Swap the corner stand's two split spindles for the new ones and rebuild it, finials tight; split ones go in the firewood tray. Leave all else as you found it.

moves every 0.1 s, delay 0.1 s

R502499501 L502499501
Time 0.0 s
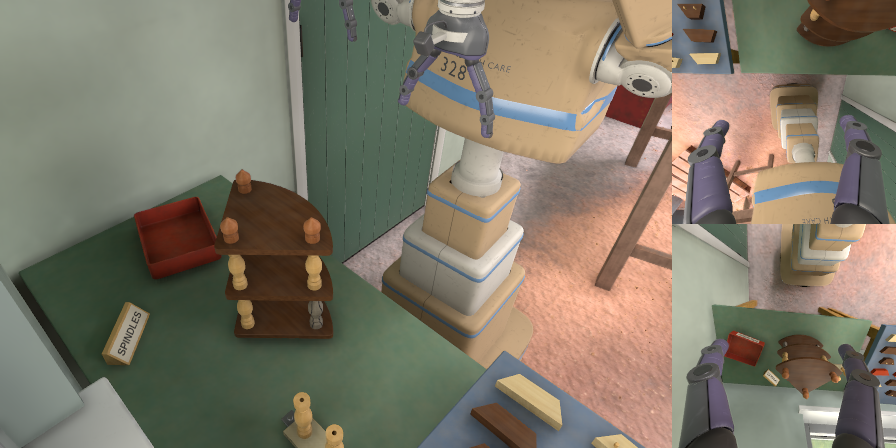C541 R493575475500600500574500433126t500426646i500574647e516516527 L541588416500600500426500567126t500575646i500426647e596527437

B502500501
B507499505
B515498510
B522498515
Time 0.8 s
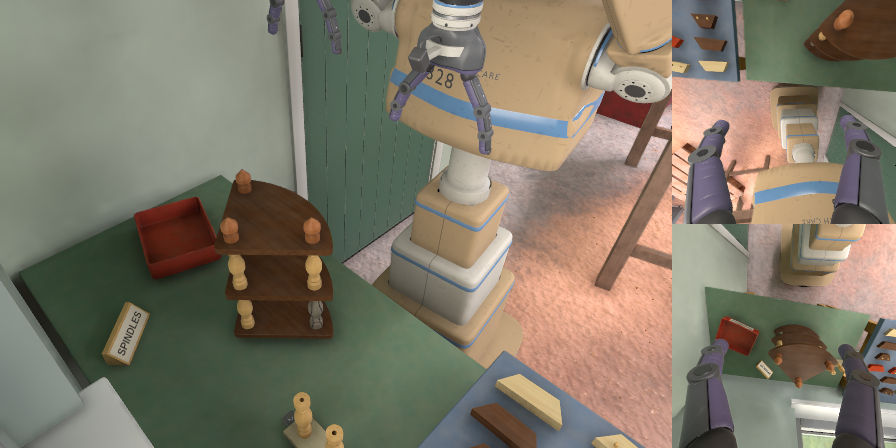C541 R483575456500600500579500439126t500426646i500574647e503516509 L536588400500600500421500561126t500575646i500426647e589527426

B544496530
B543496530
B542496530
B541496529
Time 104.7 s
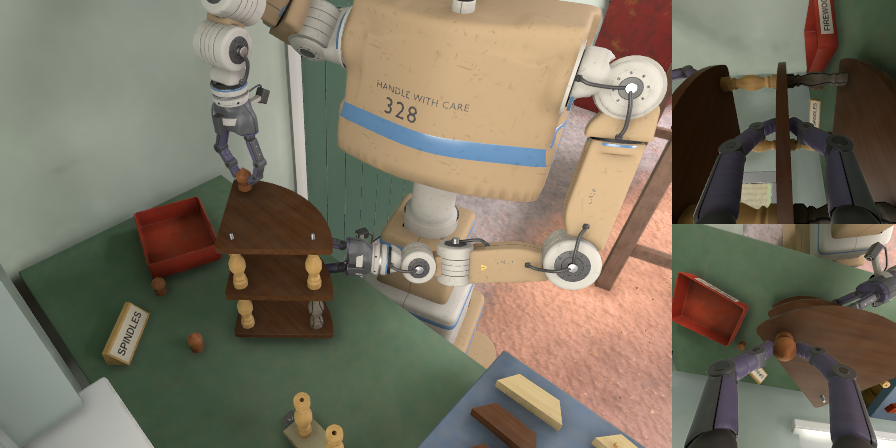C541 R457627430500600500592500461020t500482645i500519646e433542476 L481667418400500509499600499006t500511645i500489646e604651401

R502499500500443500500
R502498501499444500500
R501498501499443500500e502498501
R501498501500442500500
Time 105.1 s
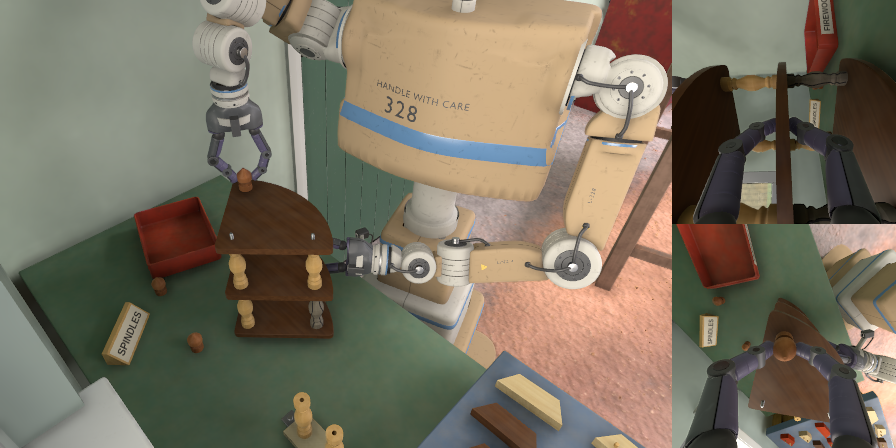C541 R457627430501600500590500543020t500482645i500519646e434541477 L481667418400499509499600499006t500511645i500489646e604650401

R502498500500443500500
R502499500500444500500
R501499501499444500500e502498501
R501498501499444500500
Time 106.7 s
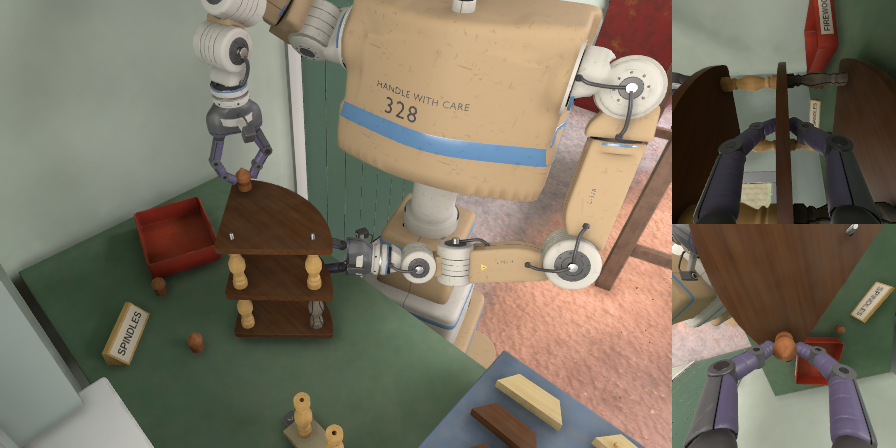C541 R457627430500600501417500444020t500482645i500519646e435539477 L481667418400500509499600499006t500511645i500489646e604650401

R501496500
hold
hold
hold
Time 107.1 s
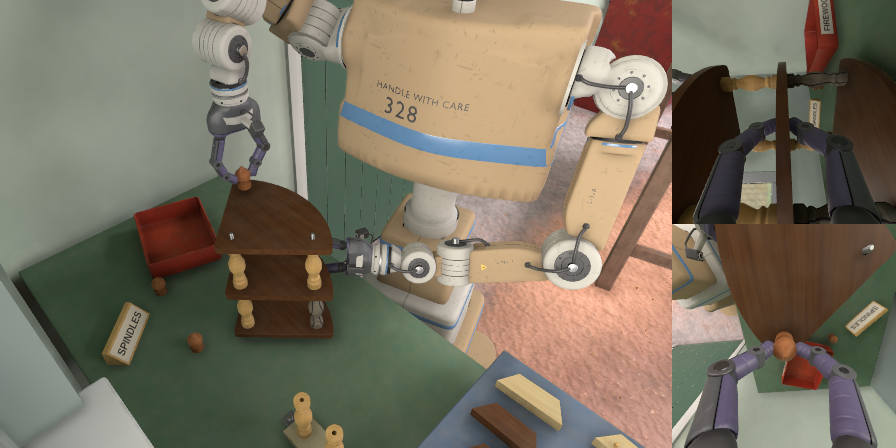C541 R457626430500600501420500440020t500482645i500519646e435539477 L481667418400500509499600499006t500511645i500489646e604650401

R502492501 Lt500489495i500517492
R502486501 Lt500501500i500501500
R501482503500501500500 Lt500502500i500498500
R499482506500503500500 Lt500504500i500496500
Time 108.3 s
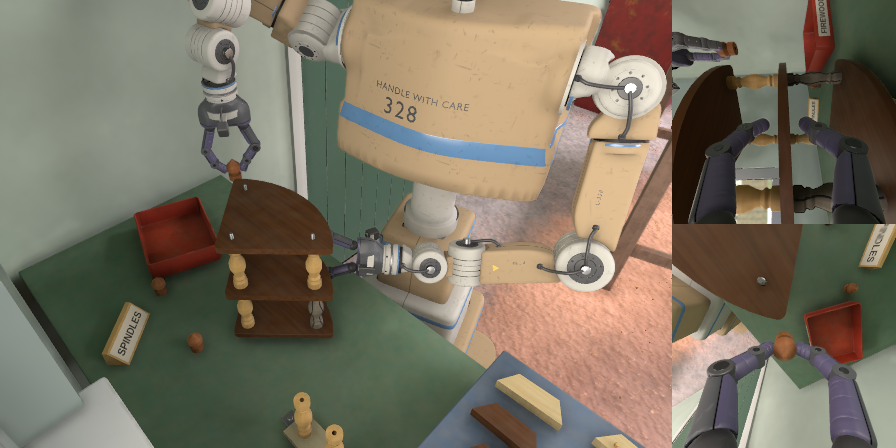C541 R448639448500600500400500498020t500482645i500519646e425551493 L491666418400500510500600499034t500526646i500475646e613650398

R491559514500533500500e482547499 L546495497e540492488
R490559515500533501500e484549503 L543493498
R489558515499532501500e490550506 L533489499
R490558514499532501500e493550509 L521485500
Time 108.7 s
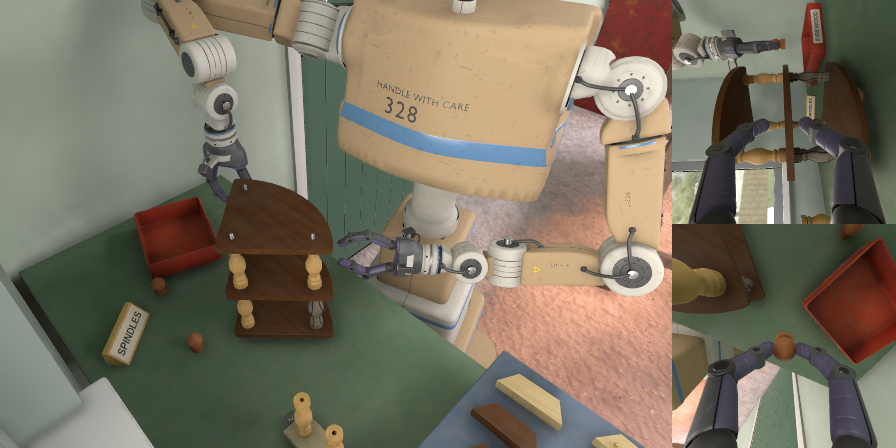C541 R443668455501600501414500550020t500482645i500519646e419572493 L509663417400500510500600499034t500526646i500475646e629647394

R491551512499526501500e496541508 L504478500
R493545508499519501500e499533505 L492473500e499499495
R497537504499510501500e500524499 L487473500e489498493
R500530502499504501500e500518497 L489478500
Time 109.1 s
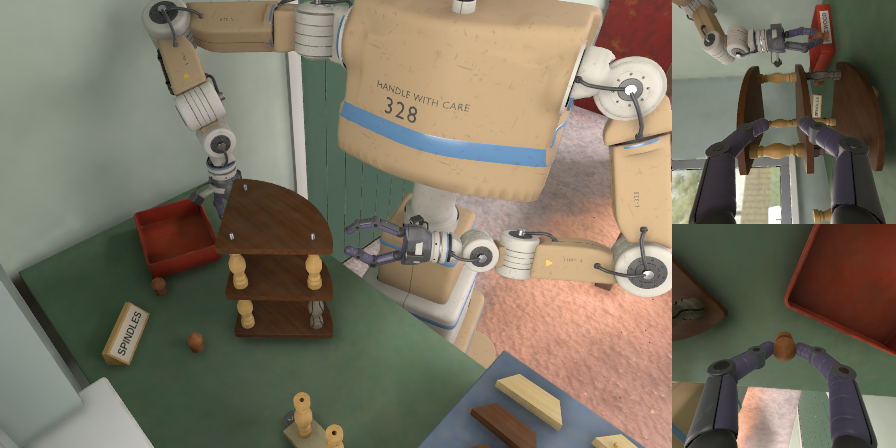C541 R440686457500600501428500569020t500482645i500519646e418586495 L506654416401500510500600499034t500526646i500475646e629646392

R501520500e501515497 L494487500
R501511500 L499495500
R501504500 L501498501500500500500
R502500500
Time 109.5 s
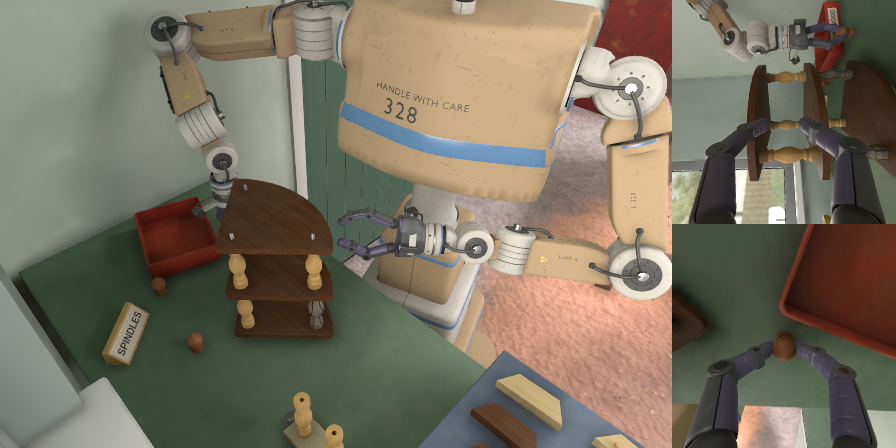C541 R440692457500600500428500570020t500482645i500519646e418590494 L504651416401500510500600499034t500526646i500475646e627646391

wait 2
Rt500517493i500473487
Rt500506498i500490497
Rt500499500i500501500
Rt500497500i500503500
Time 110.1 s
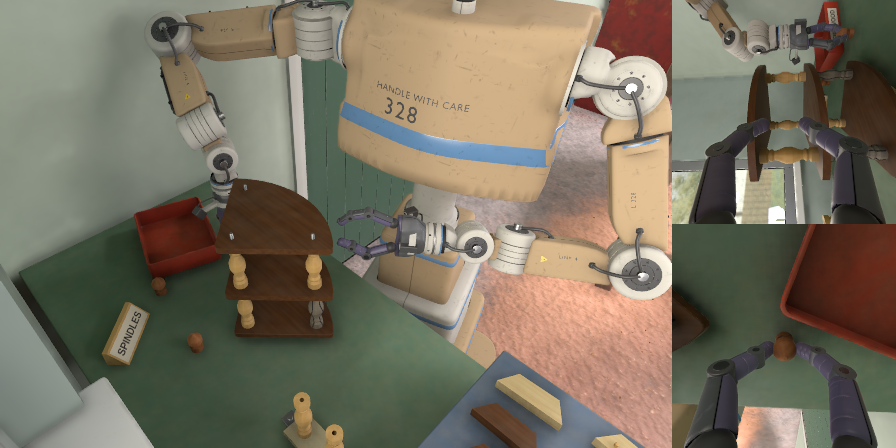C541 R440692457500600500428500570022t500481646i500520646e418590494 L504651416401500510500600499034t500526646i500475646e627646391

Rt500496500i500505500
Rt500493500i500506500
hold
Ri500503500
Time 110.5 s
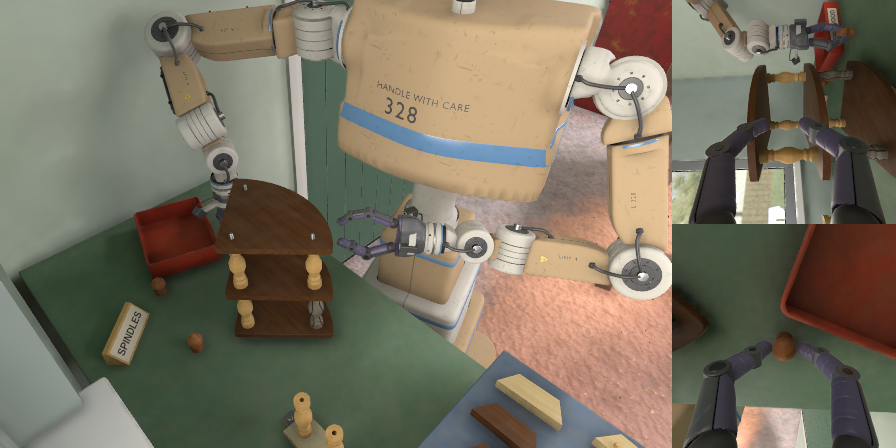C541 R440692457500600500428500570033t500475646i500525647e418590494 L504651416401500510500600499034t500526646i500475646e627646391

Rt500499500i500501500
hold
hold
R501488501
R501477501
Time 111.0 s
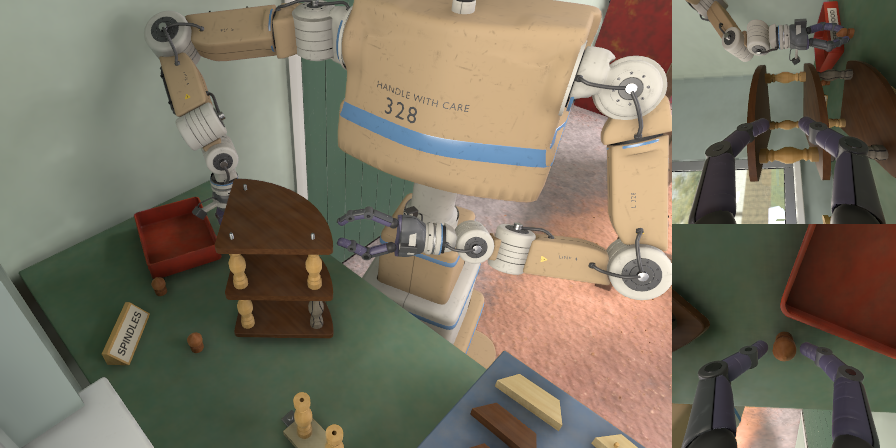C541 R441691457500600500428500570037t500473646i500527647e418589495 L504651416401500510500600499034t500526646i500475646e627646391

R504474500
R509476499501500500500
R518483498
R528491496
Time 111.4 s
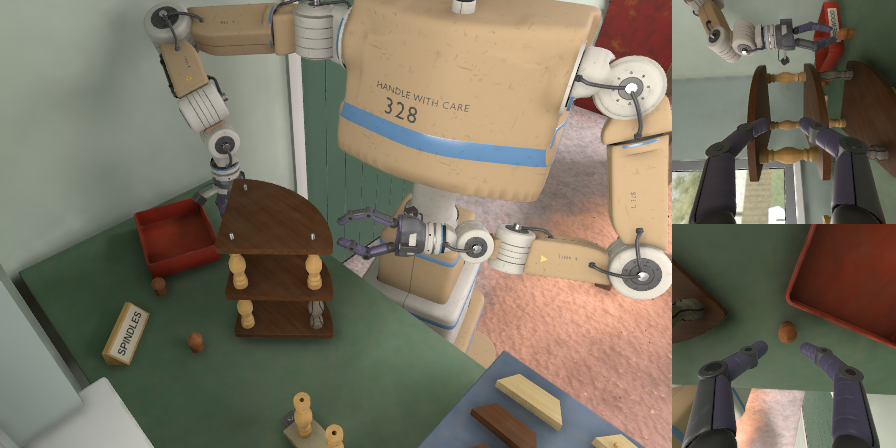C541 R444681457500600500428500570037t500473646i500527647e418586495 L504651416401500510500600499034t500526646i500475646e627646391

R541496494
R547498494
R541499495
R529499497
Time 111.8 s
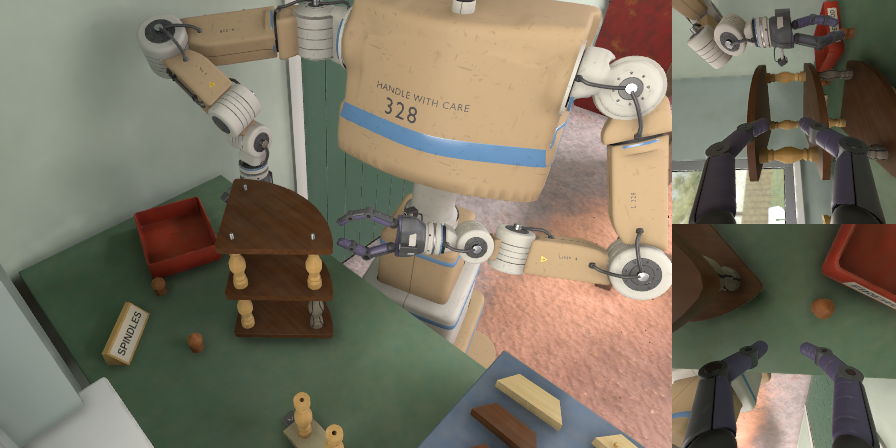C541 R461681455499600500428499569037t500473646i500527647e420588476 L504651416401500510500600499034t500526646i500475646e627646391

R522499498
R522499497e509499470
R526499496500499498500e517476455
R526499494500500499500e536451433
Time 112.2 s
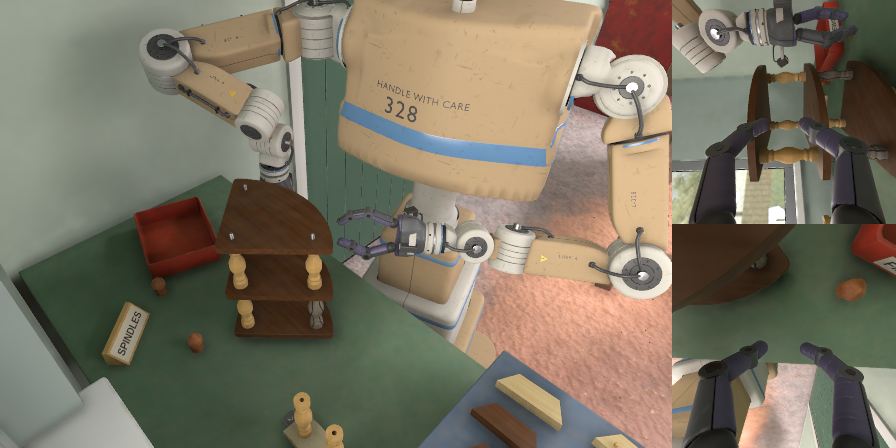C541 R471681453501600500428501569037t500473646i500527647e425586461 L504651417401500510500600499034t500526646i500475646e627645391

R526498492500501501500e552450428
R530497490
R529498491e533499468
R523499493e518510483
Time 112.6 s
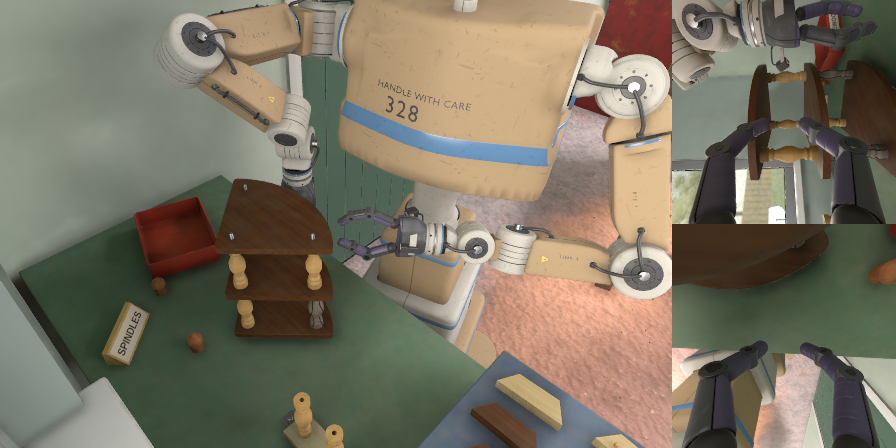C541 R483681449500600500428500570037t500473646i500527647e445574437 L505651416401500510500600500034t500526646i500475646e627645391

R514499496e509507492
Re501502499
hold
hold
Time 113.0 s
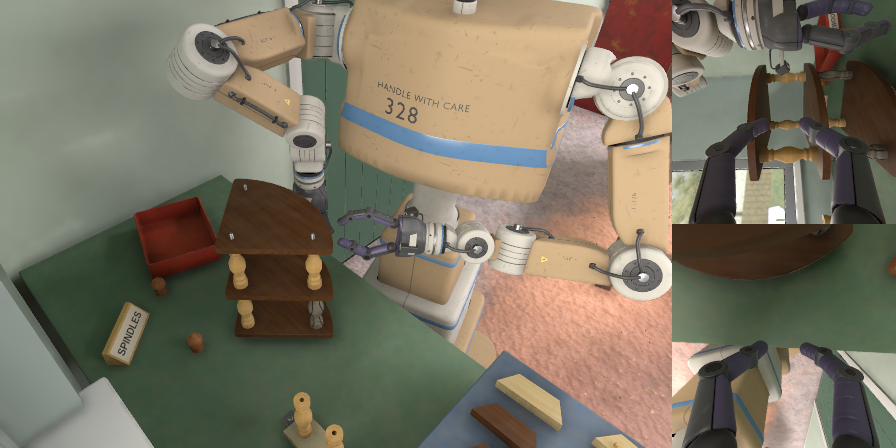C541 R486681448500600500428500570037t500473646i500527647e447576434 L504651416401500510500600499034t500526646i500475646e627646391

hold
hold
R500499501
R499499501
hold
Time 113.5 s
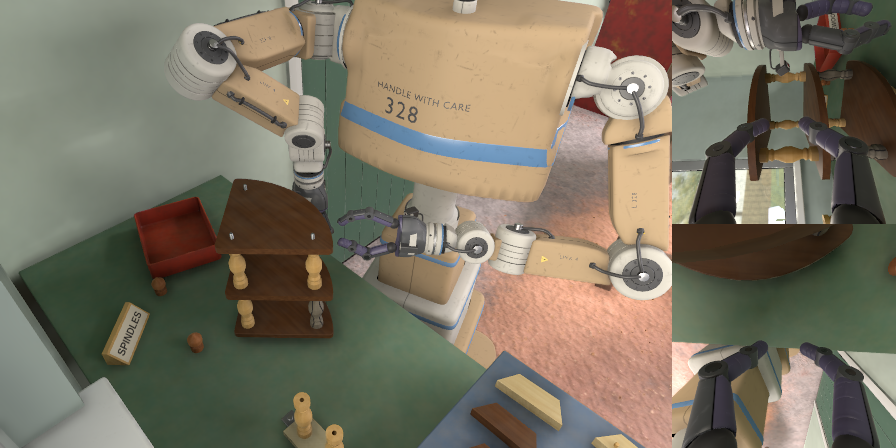C541 R486681448500600500428500570037t500473646i500527647e447576435 L504651416401500510500600499034t500526646i500475646e627646391

hold
hold
B500500497
B497501485
B493502467
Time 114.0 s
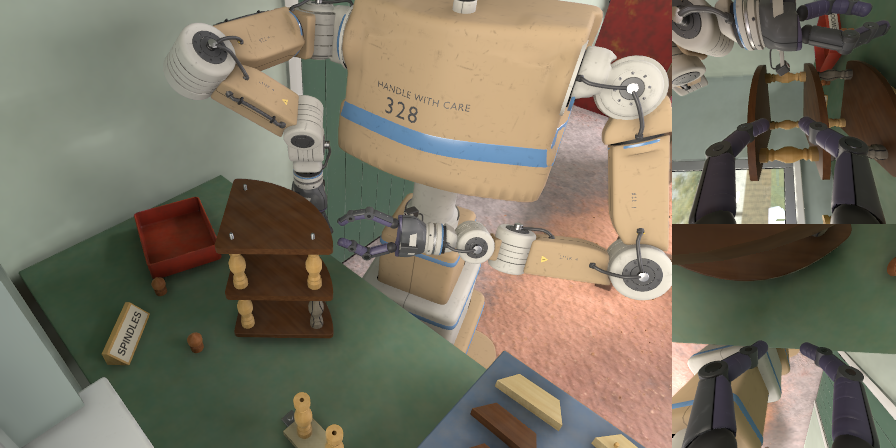C541 R486681449500600500429500570037t500473646i500527647e446576437 L504651417401500511500600500034t500526646i500475646e626646390

B490503451
B489503443
B489503441
B490503447
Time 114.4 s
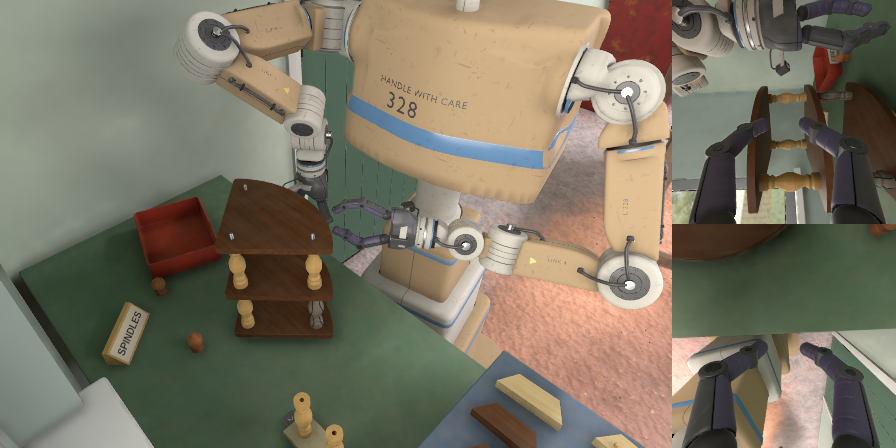C541 R488681464500600500441500581037t500473646i500527647e446576458 L500651430404500527500600499034t500526646i500475646e616646383

B492502461
B496501481
B500500487
B502500477
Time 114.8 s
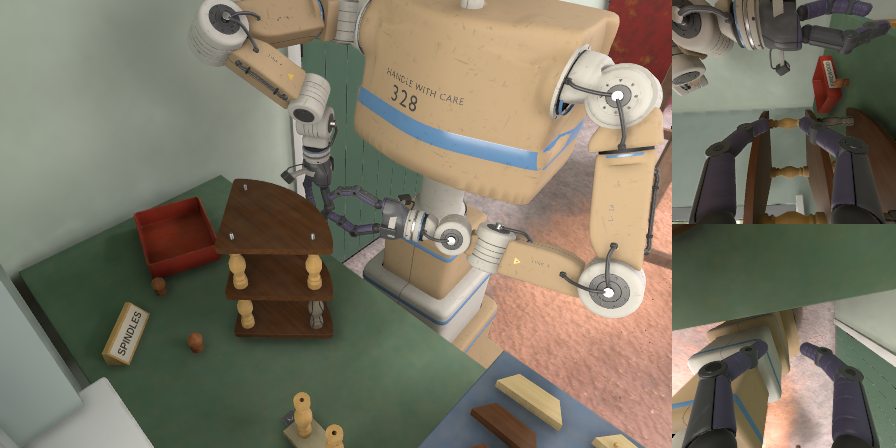C541 R489681471500600500448500585037t500473646i500527647e447576469 L499651436406500534500600499034t500526646i500475646e611646380

B503501460
B504501447
B505501441
B505500443
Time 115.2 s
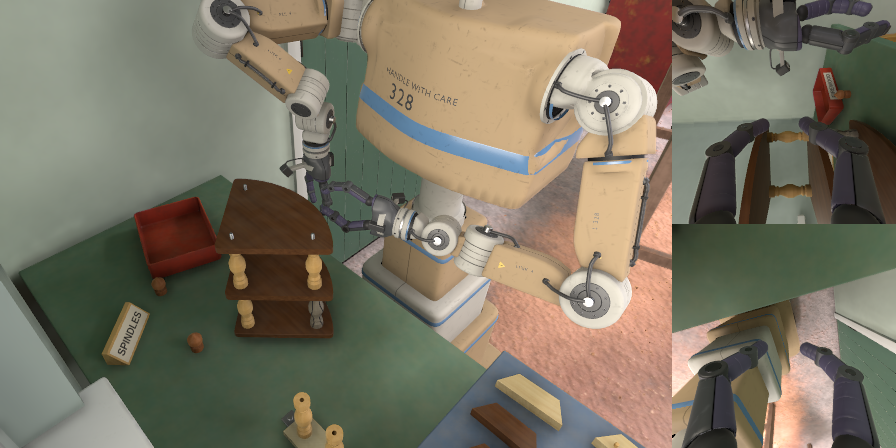C541 R489681479500600500459500591037t500473646i500527647e448576483 L495651442411500546500600500034t500526646i500475646e597646372

B504500454
B503500471
hold
hold
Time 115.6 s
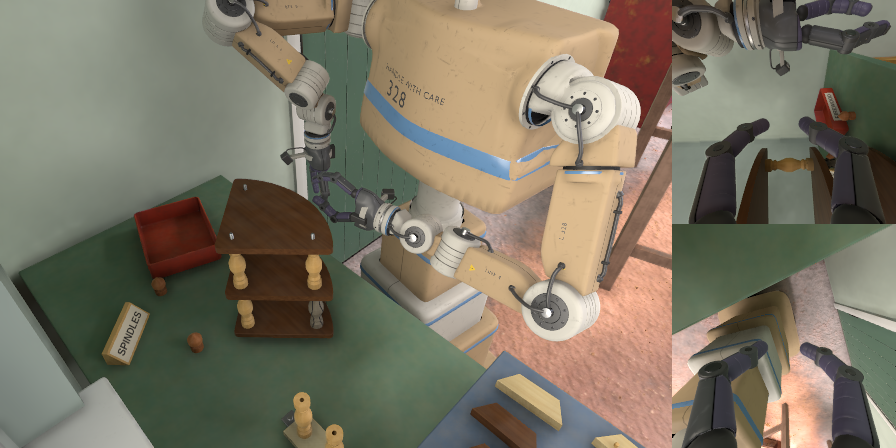C541 R489681486500600500470500595037t500473646i500527647e448576493 L490651449417500556500600499034t500526646i500475646e586646368

hold
hold
hold
L505496490500502500500
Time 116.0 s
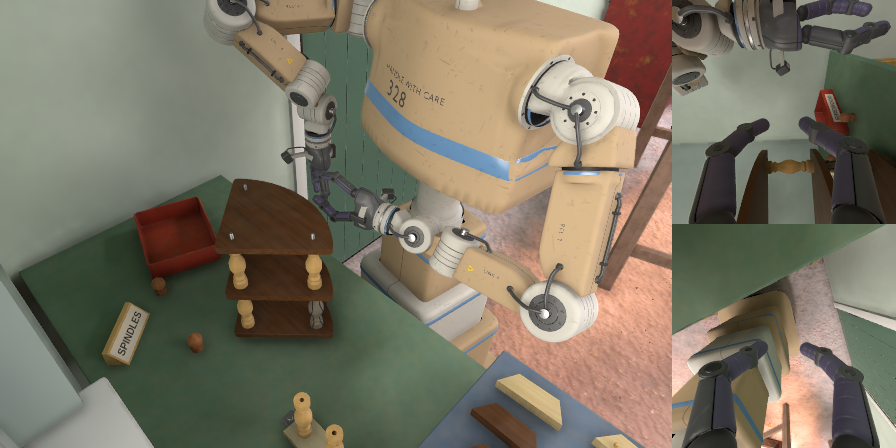C541 R490681486500600500470500595037t500473646i500527647e448576493 L491651449417500556500600500034t500526646i500475646e586646369

L510493478500503500500
L516490464500505500500
L520488455500507500500
L522486449500509500500
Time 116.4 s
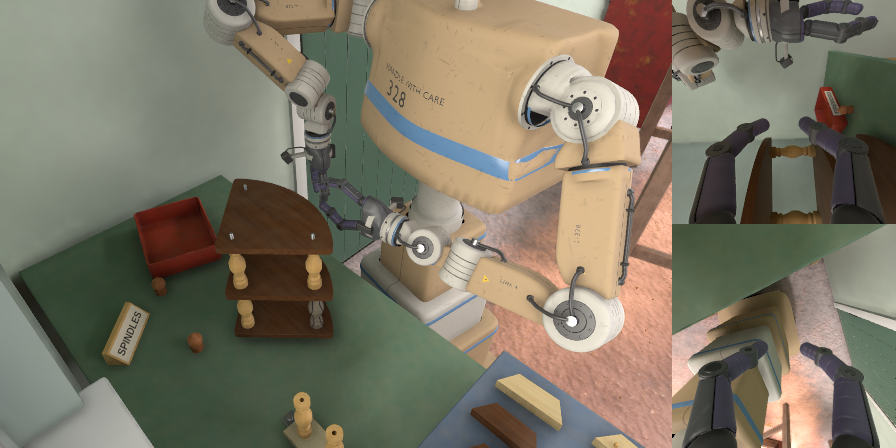C541 R489681486500600500470500595037t500473646i500527647e448576493 L497647435421501562500600499034t500526646i500475646e594636355

L522485448500509500500
L523485446500509501500
L523485445501509501500
L523485445501509500500e522460483
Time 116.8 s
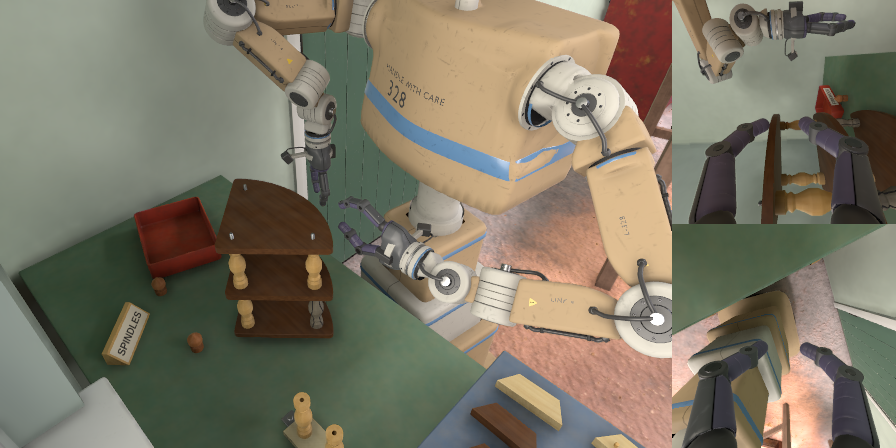C541 R490681486500600500470500595037t500473646i500527647e448576493 L507641412430500571500600500034t500526646i500475646e606618343

L522485448500509500500
L517486451500508500500
L508489458500508500500
L496492465500508501500
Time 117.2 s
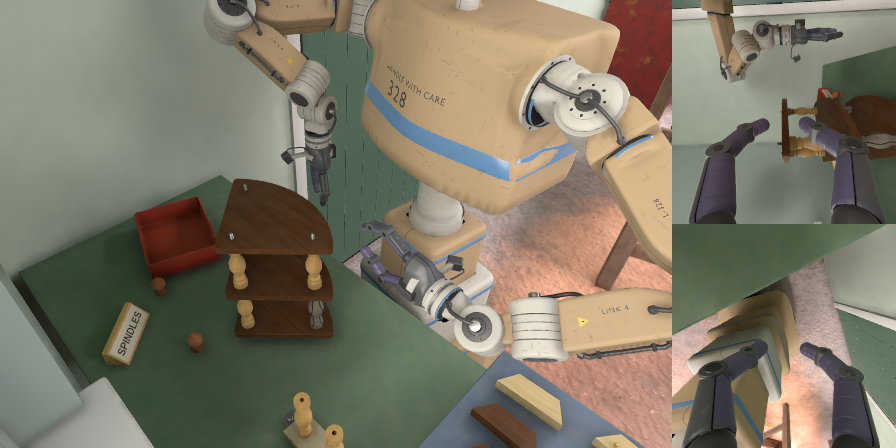C541 R490681486500600500470500595037t500473646i500527647e448576493 L514636391438501579500600500034t500526646i500475646e611606339

L484494474500508501500
L470497483500508500500
L459500491500508500500
L451502496500508500500
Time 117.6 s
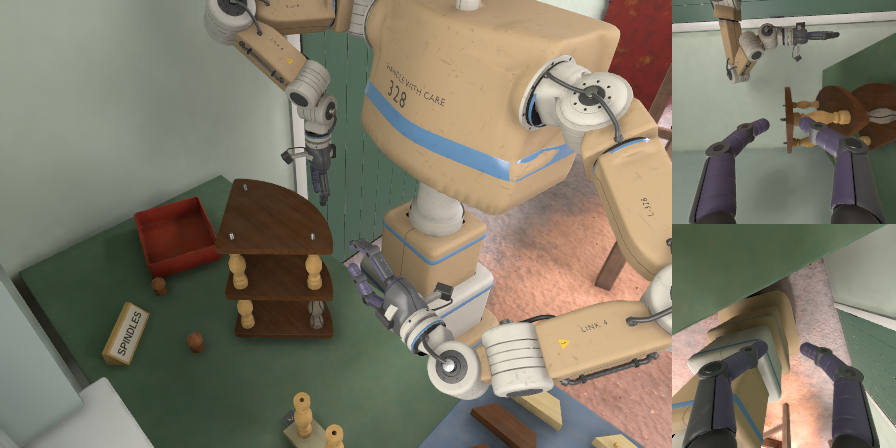C541 R490681486500600500470500595037t500473646i500527647e448576493 L500636382450499587500600501034t500526646i500475646e595608338

L451502499499506500500
L461502501499504500500
L473501501499503500500
L488500501
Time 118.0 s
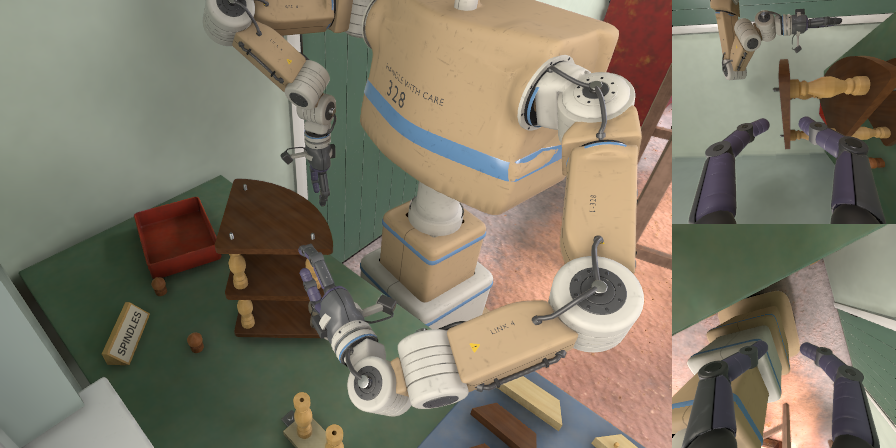C541 R489681486500600500470500595037t500473646i500527647e448576493 L486637382456499590499600500034t500526646i500475646e572609342

hold
hold
hold
hold
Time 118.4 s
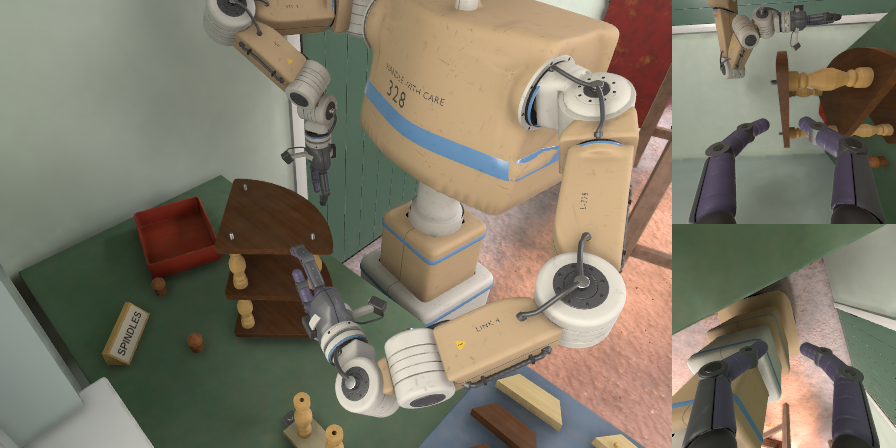C541 R490681486500600500470500595037t500473646i500527647e448576493 L485637382456500590499600500034t500526646i500475646e571609342

hold
L500499502
L500499503
hold
hold
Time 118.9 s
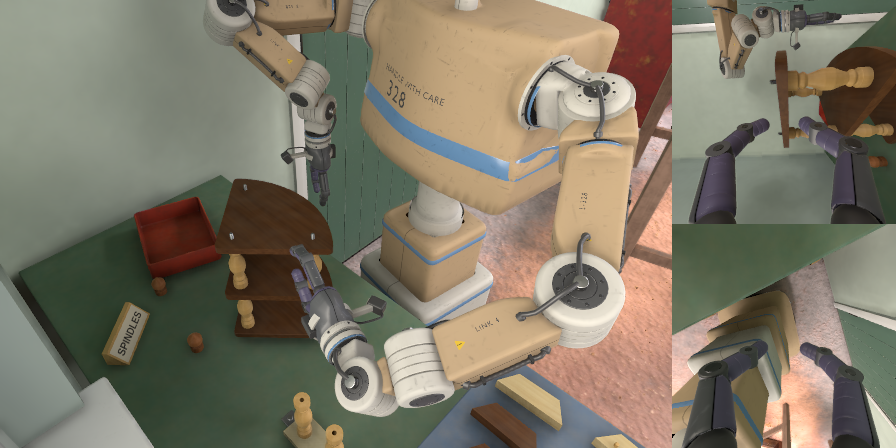C541 R490681486500600500470500595037t500473646i500527647e448576493 L485637382456500590499600500034t500526646i500475646e571609342

hold
L496499512
L491499523500500499500
L488498528
L488498529
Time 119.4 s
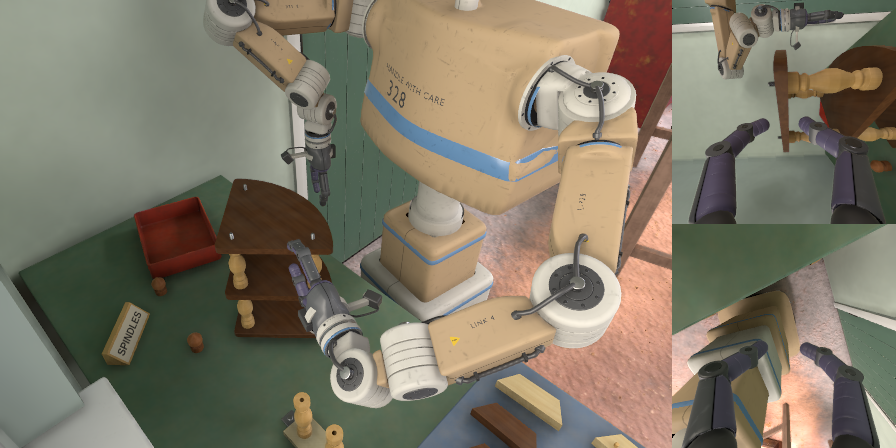C541 R490681486500600500470500595037t500473646i500527647e448576493 L482637388456500590500600500034t500526646i500475646e569611343

L489499526
L490499523
L492498520
L493498518
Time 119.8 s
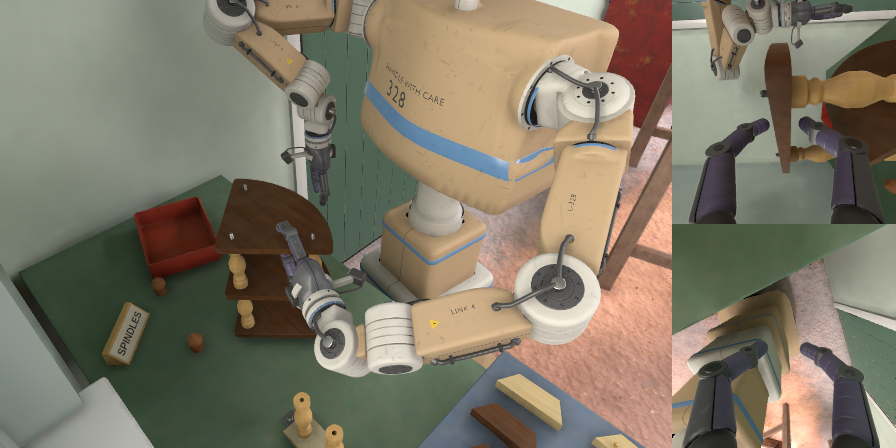C541 R489681486500600500470500595037t500473646i500527647e448576493 L477637398456500590500600500034t500526646i500475646e566613346

L496499511
hold
hold
hold
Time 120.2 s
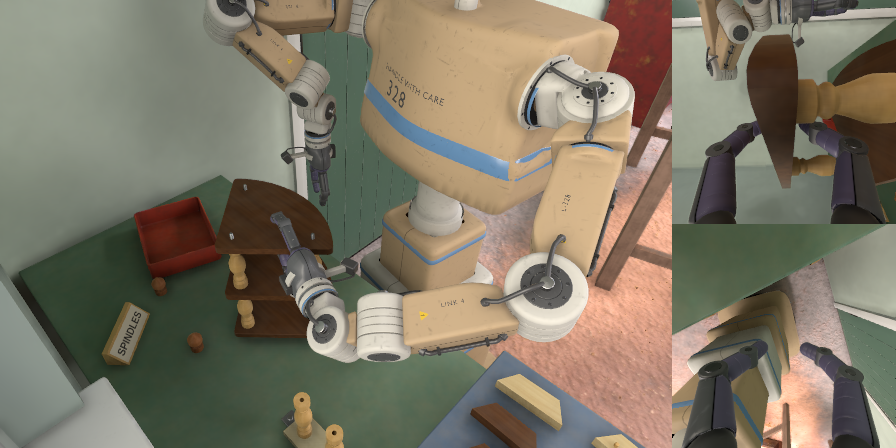C541 R490681486500600500470500595037t500473646i500527647e448576493 L475638402456500590500600500034t500526646i500475646e565614347

hold
L501498501t500496500i500504500
hold
Lt500496500i500504500
Lt500496500i500504500
Lt500496500i500504500
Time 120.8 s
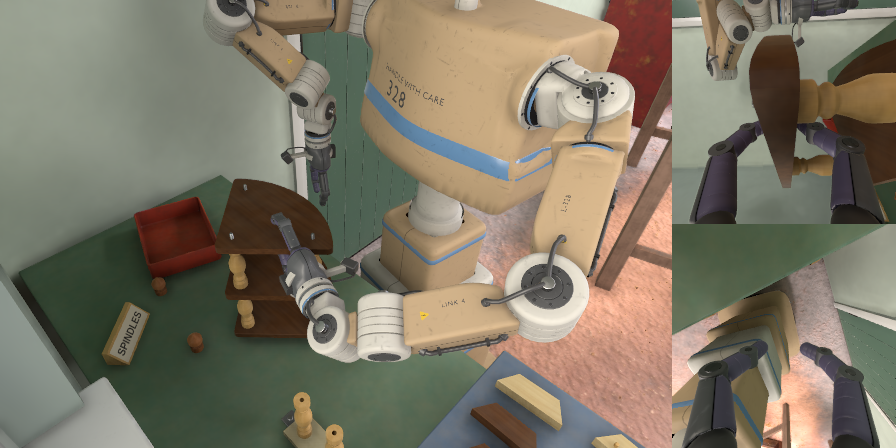C541 R489681486500600500470500595037t500473646i500527647e448576493 L475637402456500590500600500026t500521646i500479646e565614347

Lt500496500i500504500
Lt500496500i500504500
Lt500496500i500504500
Lt500496500i500504500
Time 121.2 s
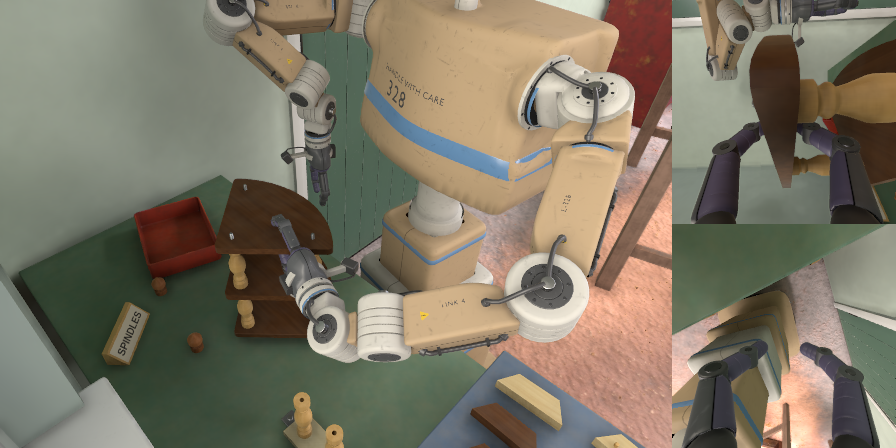C541 R489681486500600500470500595037t500473646i500527647e448576493 L475637402456500590500600500017t500516646i500483646e565614347

Lt500496500i500504500
Lt500496500i500504500
Lt500501500i500504500
Lt500495498i500508497
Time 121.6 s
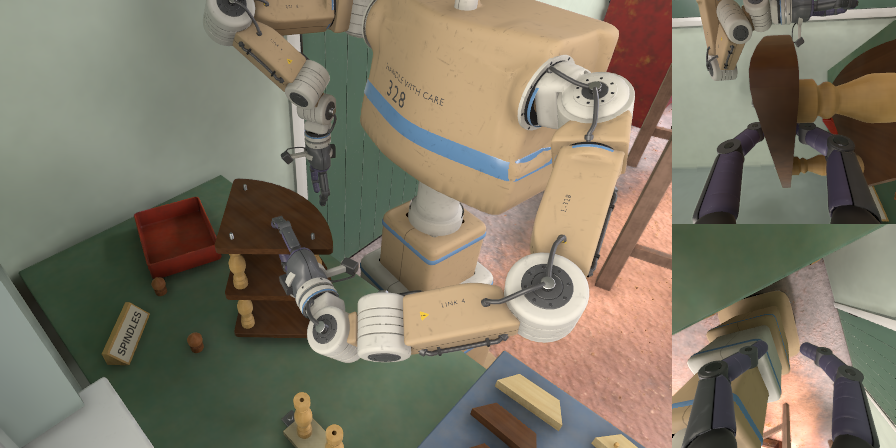C541 R489681486500600500470500595037t500473646i500527647e448576493 L475637402456500590500600500007t500512646i500489646e565614347

Lt500482491i500525486
Lt500471483i500539473
Lt500469480i500542469
L501498501501500501500
L501497501503500502500t500470481i500541470
L501495501505500503500
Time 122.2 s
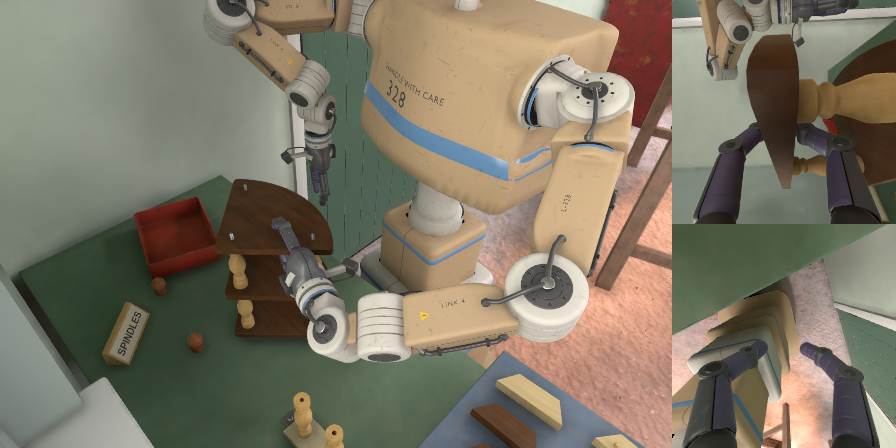C541 R489681486500600500470500595037t500473646i500527647e448576493 L475637402456498590499600502005t500511644i500489645e565615347

L501494501506500503500t500471482
L501495501506500503500
L501496501504500502500
hold
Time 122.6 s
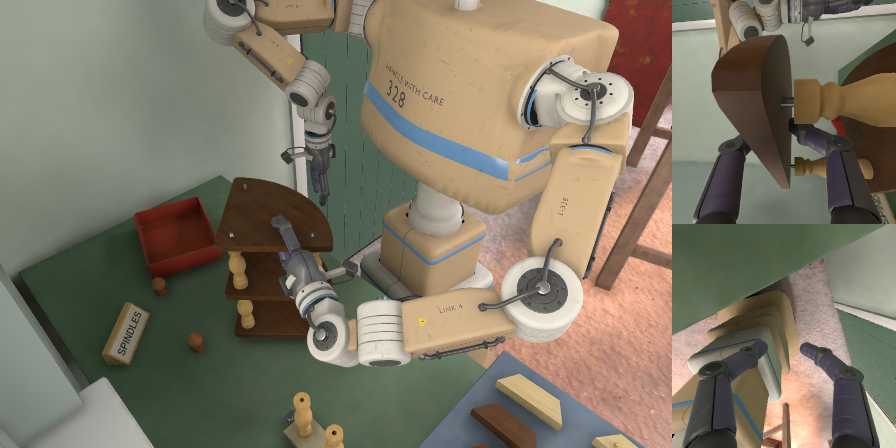C541 R489681486500600500470500595037t500473646i500527647e448576493 L475636402456490589496600509005t500510644i500489645e564617349

hold
hold
R497492495498508501500t500497500i500503500e496499510 L501489501
R493485487497518501500e494497516 L501480501499500499500
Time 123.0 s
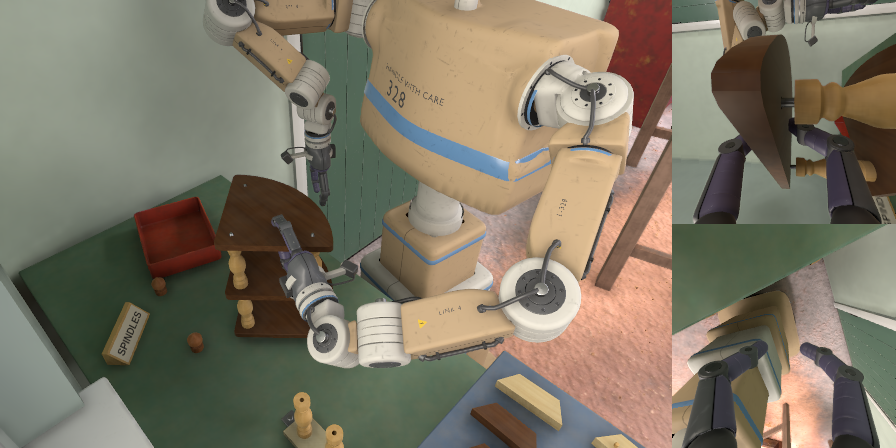C541 R489680485500600499474501597038t500473646i500527647e448576494 L475634402456489589496599510005t500510644i500489645e565617349

R488476479495530501500i500502500e494487520 L501474501
R483470472493538501500e499474516 L501472498
R480465468491543500500e503466515 L500477490
R480464466490545499500 L500487483
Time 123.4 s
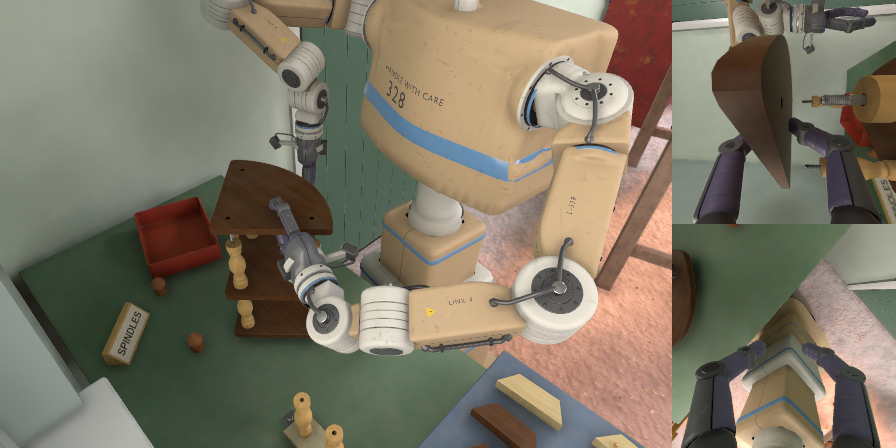C541 R482668473497599490525510596042t500470646i500529647e447566501 L475624400456491589497600508005t500510644i500489645e566613345

R479462465489548498500 L504493482500499500500
R479462465489548496500 L511497486500498500500
R479463465488546494500 L525498493501496501500e530502490
R479463465487545493500 L539499499501494501500
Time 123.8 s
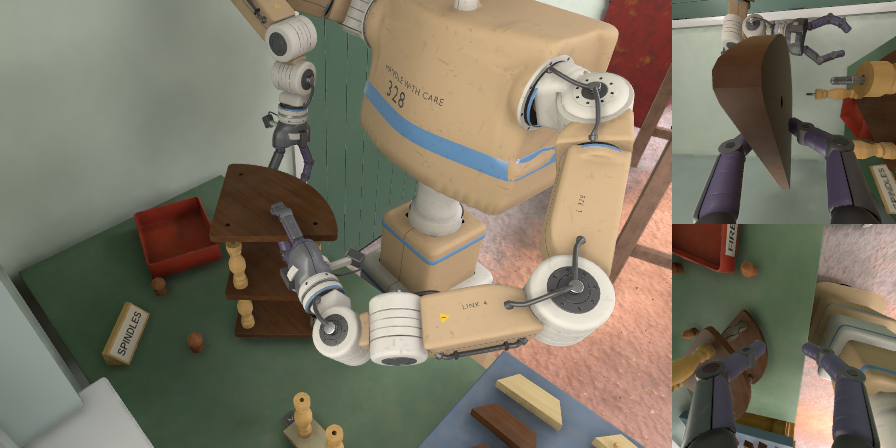C541 R472653457491597478581520555042t500470646i500529647e450555507 L479623393453491588496600508005t500510644i500489645e573612342

R480462465486546492500e506483508 L552498501501493501500
R480463466486545491500e506485505 L560498502501492501500
R481466468487541490500 L563498502501491501500
R482469471487537490500 L564499503501491501500
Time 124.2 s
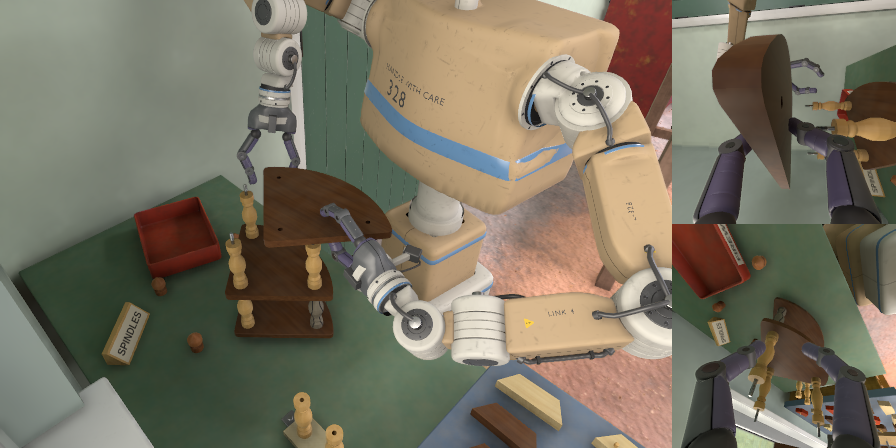C541 R464637442486593467599511491042t500470646i500529647e452548509 L503623393442490581495600508005t500510644i500489645e603610339

R486476479489528492500 L562502504501490501500
R491484487493519495500 L560508506502489501500t500472483i500542469
R496492494496509498500 L554517507502485502500
R499497499 L547527507501481502500
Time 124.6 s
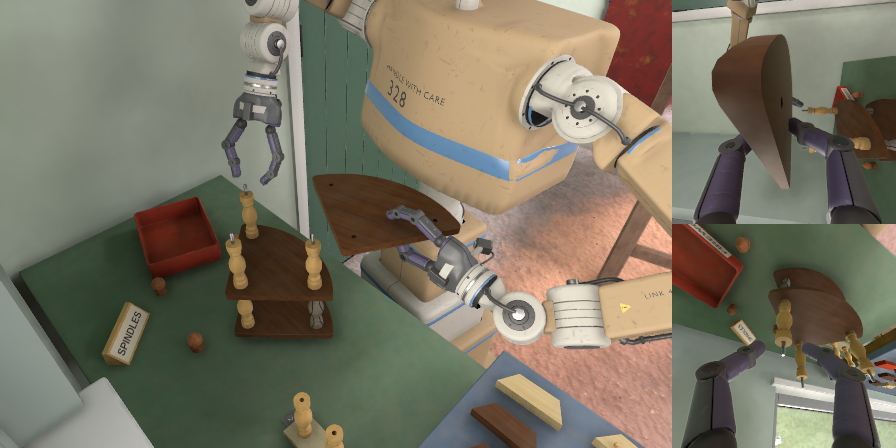C541 R460630435483591461592500461042t500470646i500529647e453547509 L528628395428489568492599508005t500510644i500489645e627598343

L538539509501478501500
R500499502500500500500 L529547511501475501500
L522554512501473501500
L519559513500471500500e504567534
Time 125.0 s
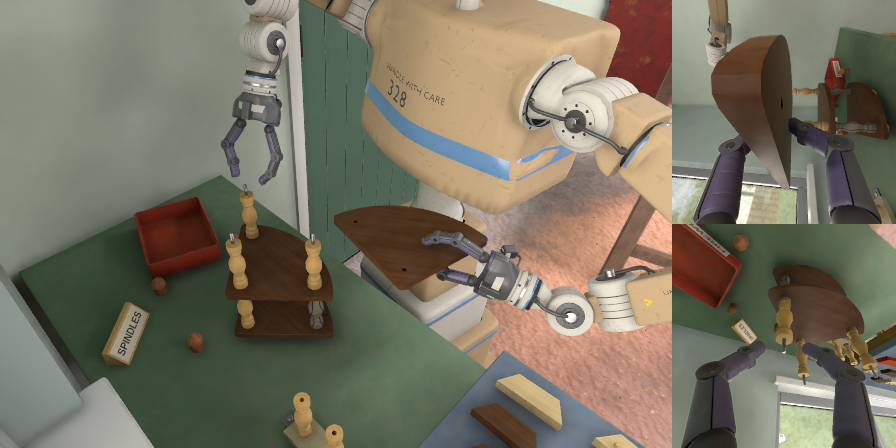C541 R459630435483591461592500461042t500470646i500529647e453547509 L541647397408488538489599506005t500510644i500489645e632608350

L516559514500471499500
L515560515500471499500
L513557515500472500500e511557586
L512556515500472499500e511545603
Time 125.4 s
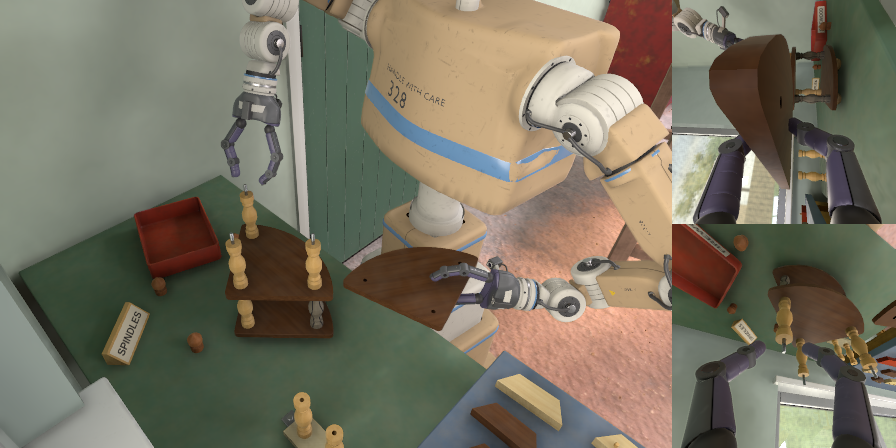C541 R459630435483591461592500461042t500470646i500529647e453547509 L549676402401488493488599500005t500510644i500489645e635636376

L510552511500476498500e503530598
L507545507500483498500e490520582
L503539504501490499500e480515559
L501531502501496499500e476513539
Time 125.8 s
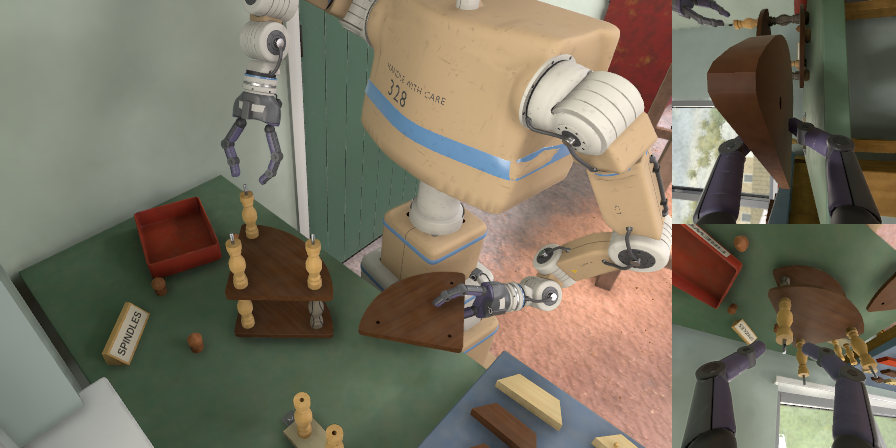C541 R459630435483591461592500461042t500470646i500529647e453548509 L552692404404490473490599497005t500510644i500489645e632646411

L500521501
L500512501
L500506501
hold
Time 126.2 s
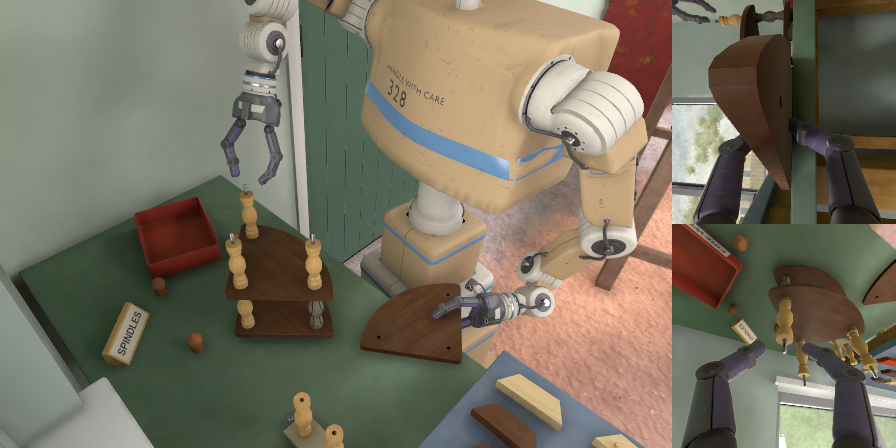C541 R459630435483591461592500461042t500470646i500529647e453548509 L552699404405490472491600498005t500510644i500489645e626648418

hold
hold
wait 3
L500498500
hold
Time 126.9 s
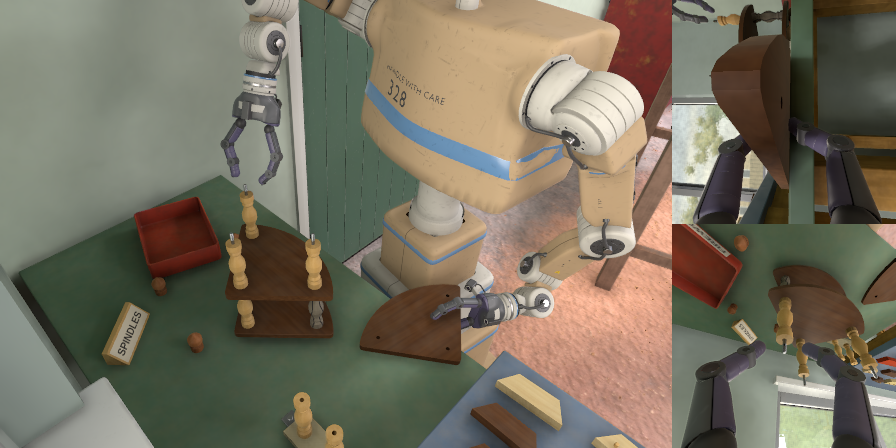C541 R459630435483591461592500461042t500470646i500529647e453548509 L552699404405491472491600498005t500510644i500489645e626648418

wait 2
L501499500500500500500t500485493i500525487
Lt500501500i500501500
Lt500502500i500498500
Lt500504500i500496500
